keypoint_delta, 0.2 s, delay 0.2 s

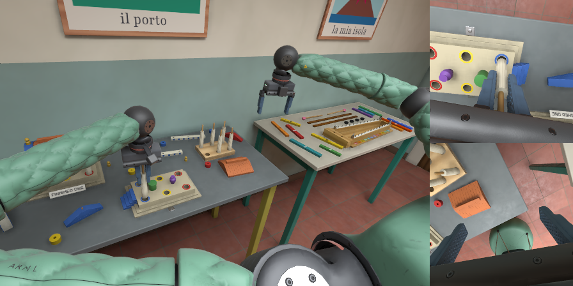R 277 383 900, 0 100 0, 98 0 21, 110. L -181 527 589, 0 100 0, -92 0 -38, 16. Camera 651, 5 53 85, 100 -9 0

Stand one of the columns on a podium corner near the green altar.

R499500500501499499501499499 L500508499515501506484501494
